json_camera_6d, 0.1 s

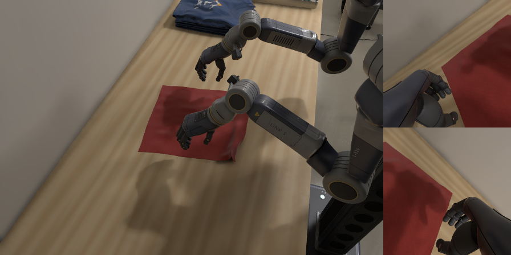R 69 -178 1073, 3 65 76, -98 -12 14, 35, tips 15 22 124, 21 72 125, 4 72 125, -13 73 122, -28 74 109. L 17 36 891, 3 65 76, 98 12 -14, 36, tips 15 -22 125, 21 -72 125, 4 -72 125, -13 -73 122, -28 -75 109. Base. Camera 778, -3 -65 -76
{"right": {"position": [0.069, -0.178, 1.073], "rotation": [-0.182, 0.752, -0.634, -0.983, -0.117, 0.143], "gripper": 0.035, "thumb": [0.015, 0.022, 0.124], "index": [0.021, 0.072, 0.125], "middle": [0.004, 0.072, 0.125], "ring": [-0.013, 0.073, 0.122], "little": [-0.028, 0.074, 0.109]}, "left": {"position": [0.017, 0.036, 0.891], "rotation": [0.180, -0.747, 0.640, 0.983, 0.119, -0.138], "gripper": 0.036, "thumb": [0.015, -0.022, 0.125], "index": [0.021, -0.072, 0.125], "middle": [0.004, -0.072, 0.125], "ring": [-0.013, -0.073, 0.122], "little": [-0.028, -0.075, 0.109]}, "base": [0.000, 0.000, 0.000]}

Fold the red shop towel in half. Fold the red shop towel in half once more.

{"right": {"position": [0.054, -0.167, 1.089], "rotation": [-0.183, 0.751, -0.635, -0.983, -0.121, 0.140], "gripper": 0.036, "thumb": [0.015, 0.022, 0.124], "index": [0.021, 0.072, 0.125], "middle": [0.004, 0.072, 0.125], "ring": [-0.013, 0.073, 0.122], "little": [-0.028, 0.075, 0.109]}, "left": {"position": [0.003, 0.044, 0.909], "rotation": [0.179, -0.749, 0.638, 0.984, 0.121, -0.134], "gripper": 0.036, "thumb": [0.015, -0.021, 0.125], "index": [0.021, -0.072, 0.125], "middle": [0.004, -0.073, 0.125], "ring": [-0.012, -0.073, 0.122], "little": [-0.028, -0.075, 0.109]}, "base": [0.000, 0.000, 0.000]}
